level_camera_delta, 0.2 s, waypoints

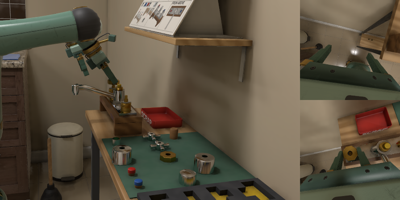R -129 254 1254, 54 82 18, 30 0 -95, 42. L -279 266 1476, 33 94 10, 29 0 -96, 110. Base. Camera 385, 1 25 97, 100 -4 0

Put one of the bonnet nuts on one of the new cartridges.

R500505500500500500490 L500500500 B500500500
